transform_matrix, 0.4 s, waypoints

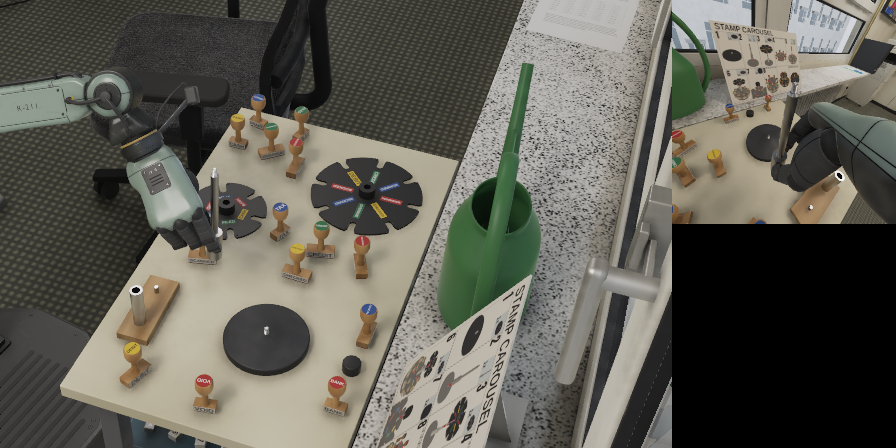R 485 119 867, 28 28 -92, 69 -72 0, 9, tips 19 36 148, 22 74 150, 8 54 76, -14 52 68. Camera 1156 -827 2032, -31 64 -70, 88 47 4
matrix: 0.663 0.693 0.284 0.485 0.635 -0.721 0.278 0.119 0.398 -0.004 -0.918 0.867; gripper: 0.009; thumb: 0.019 0.036 0.148; index: 0.022 0.074 0.150; middle: 0.008 0.054 0.076; ring: -0.014 0.052 0.068

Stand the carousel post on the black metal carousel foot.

matrix: 0.366 0.917 0.159 0.515 0.837 -0.399 0.374 0.140 0.406 -0.004 -0.914 0.877; gripper: 0.000; thumb: 0.022 0.052 0.144; index: 0.023 0.059 0.146; middle: 0.008 0.052 0.077; ring: -0.014 0.052 0.067
